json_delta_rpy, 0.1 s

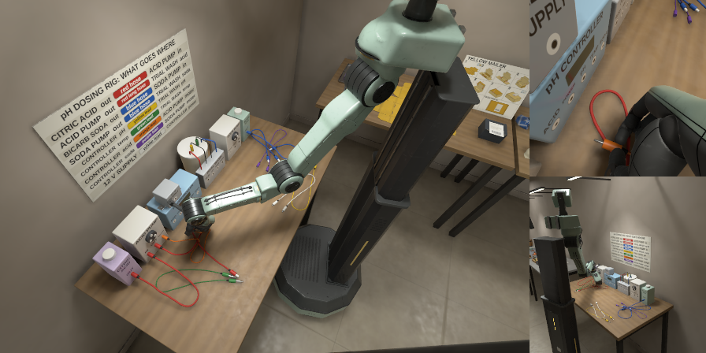R 621 266 905, 37 30 -88, -33 -84 -43, 0, tips 22 42 129, 25 67 131, 8 54 76, -13 52 67. Base. Camera 260 764 1976, 9 -62 -78, -98 -18 3

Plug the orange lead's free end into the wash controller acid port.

{"arm": {"position": {"x": 9.1, "y": -2.9, "z": -0.7}, "rotation": {"roll": 0.3, "pitch": 0.7, "yaw": 0.0}}}
